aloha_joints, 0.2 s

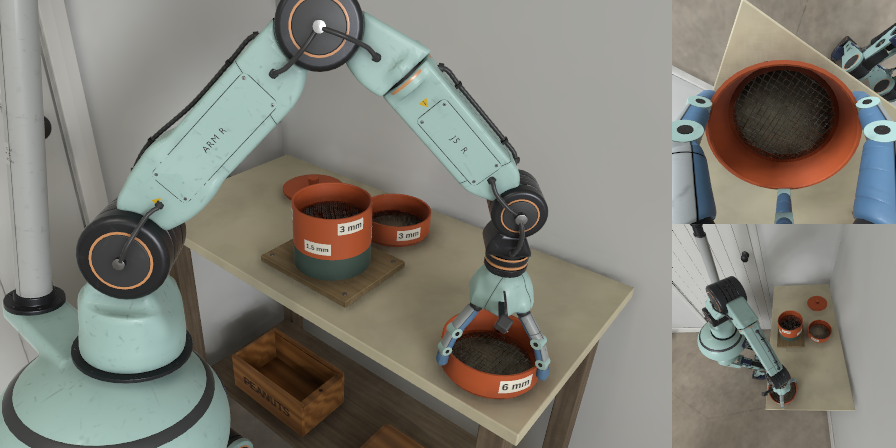R joints 46 29 101 11 43 -145, 323 -366 39, -1 0 -100, 0 100 0, 142, tips 0 -83 145, 71 42 145, -71 41 145. Torso joints 156. Base. Camera -350 -652 655, 64 58 -50, 67 -74 0
[0.811, 0.501, 1.764, 0.199, 0.751, -2.522, 1.00, 0.000, -0.083, 0.145, 0.071, 0.042, 0.145, -0.071, 0.041, 0.145, 0.156, 0.000, 0.000, 0.000]

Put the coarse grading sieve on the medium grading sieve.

[0.812, 0.468, 1.764, 0.193, 0.787, -2.514, 0.94, 0.000, -0.056, 0.151, 0.035, 0.018, 0.152, -0.035, 0.021, 0.152, 0.156, 0.000, 0.000, 0.000]
